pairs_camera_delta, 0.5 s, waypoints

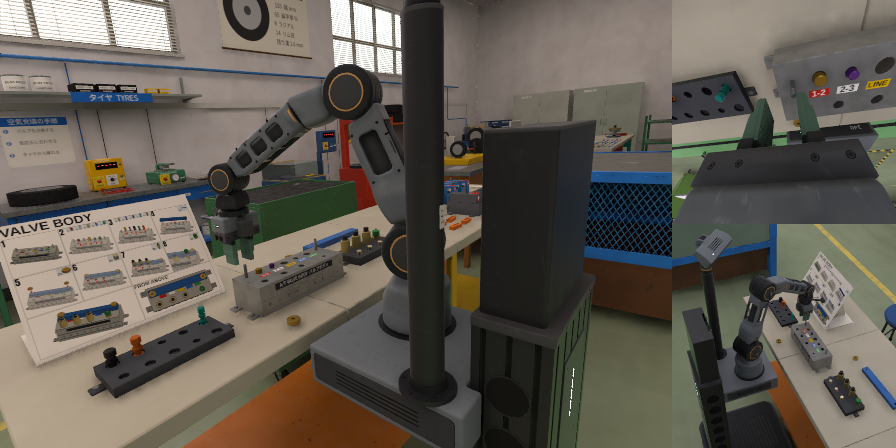R -229 77 898, 7 97 25, 66 -23 71, 32. Base. Camera 1262, -7 -97 -24

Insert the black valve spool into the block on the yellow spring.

position x=-120 y=+68 z=-136 rotation rx=-0.3 ry=+0.0 rz=+0.2
